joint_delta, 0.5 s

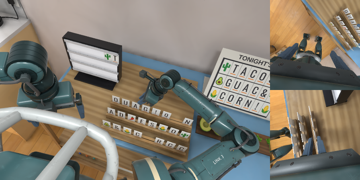R joints 62 77 -58 111 98 -73 -28, 444 -305 150, 24 38 -89, 86 -52 0, 16. L joints 131 15 -83 100 -48 98 -89, 289 -7 380, 0 0 -100, 0 -100 0, 110. Torso joints 418. Base. Camera 15 -125 832, 57 -19 -80, -24 -97 7

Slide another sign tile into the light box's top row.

R476496488496484529492500 B500500500
